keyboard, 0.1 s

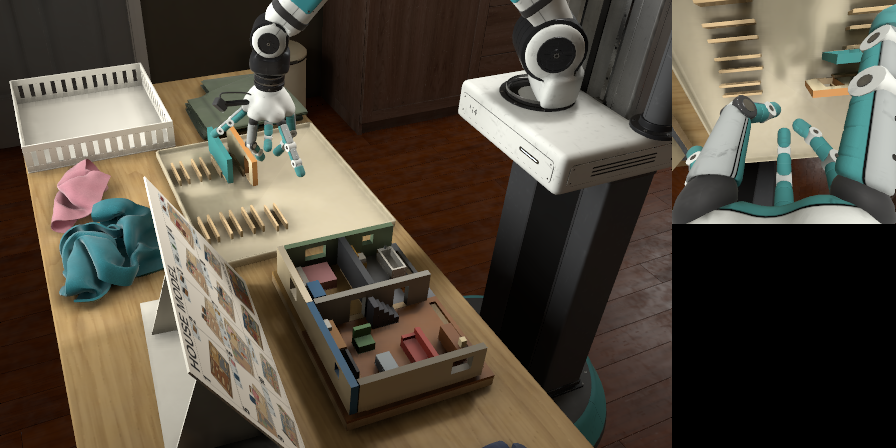R -118 741 1241, -5 100 2, 56 1 83, 24, tips 0 -20 146, 111 -36 131, 11 16 146, -12 17 147, -113 -37 129. Base. Camera 867, 2 60 80, 100 -3 0

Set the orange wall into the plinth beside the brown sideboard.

> a13 w23 e6 l1 x1
